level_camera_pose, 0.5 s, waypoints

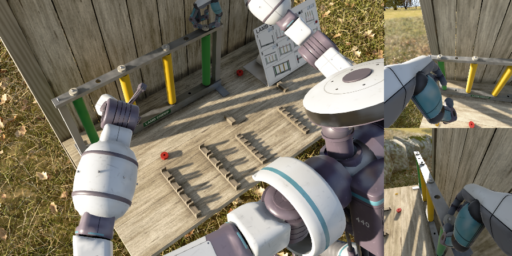R 23 946 1237, -3 93 -38, -100 0 8, 13, tips 25 35 133, 26 80 136, 9 56 78. L -248 892 738, 23 88 40, 86 0 -50, 22, tips 24 -28 134, 25 -87 135, 9 -54 93. Base. Camera 1326, -3 80 60, 100 4 0
R506737559497593462400500508013t500500500i500500500m500500500 L438723435523588540586500450022t500500500i500500500m500500500 B500500500

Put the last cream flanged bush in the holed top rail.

R506738559497593463400500508000t500507497i502491496
